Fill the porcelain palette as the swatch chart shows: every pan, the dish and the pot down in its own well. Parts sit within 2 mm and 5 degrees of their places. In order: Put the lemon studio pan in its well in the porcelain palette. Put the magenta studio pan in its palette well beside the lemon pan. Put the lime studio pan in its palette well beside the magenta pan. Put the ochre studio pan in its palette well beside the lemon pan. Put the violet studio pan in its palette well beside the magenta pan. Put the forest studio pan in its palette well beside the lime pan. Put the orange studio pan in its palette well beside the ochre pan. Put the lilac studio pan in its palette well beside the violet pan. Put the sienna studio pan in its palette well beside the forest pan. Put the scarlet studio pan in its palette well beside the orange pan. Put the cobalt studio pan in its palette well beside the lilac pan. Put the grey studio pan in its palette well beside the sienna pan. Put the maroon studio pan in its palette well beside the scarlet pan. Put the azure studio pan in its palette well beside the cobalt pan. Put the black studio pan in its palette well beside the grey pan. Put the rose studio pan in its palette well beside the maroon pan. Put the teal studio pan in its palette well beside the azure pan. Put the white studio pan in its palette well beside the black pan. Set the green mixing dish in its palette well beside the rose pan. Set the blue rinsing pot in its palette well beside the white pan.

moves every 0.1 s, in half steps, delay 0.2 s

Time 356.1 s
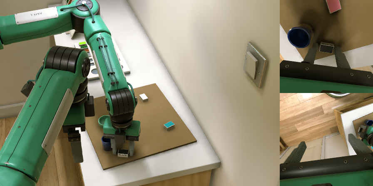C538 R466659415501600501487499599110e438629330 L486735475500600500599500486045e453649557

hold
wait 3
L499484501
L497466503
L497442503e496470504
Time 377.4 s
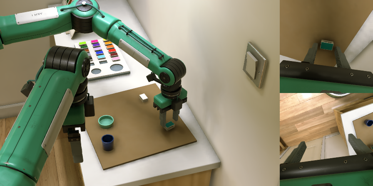C538 R466659415501600501487499599110e438629330 L526731507500600500582500557045e452651560

L497508500
hold
hold
L497498503501500499480
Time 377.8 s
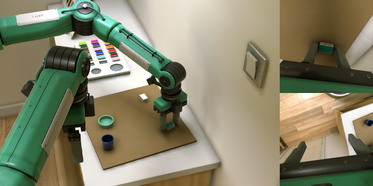C538 R466659415501600501487499599110e438629330 L527735508500600500582500557045e453653560

hold
L499498501500500500500
hold
L497498500
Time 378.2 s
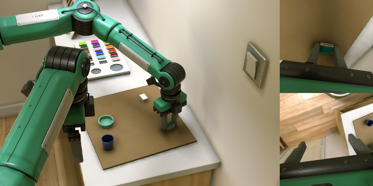C538 R466659415501600501487499599110e438629330 L527735508501600500582499557034e453653560

hold
hold
hold
L499484501
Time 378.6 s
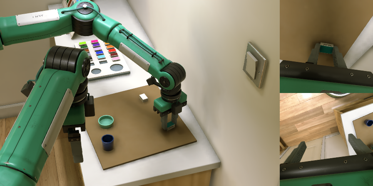C538 R466659415501600501487499599110e438629330 L527735508500600500582500557033e453653560

L496466504
L487448517500502500500
L472442539e478460545
L453452571500506500500e466464572
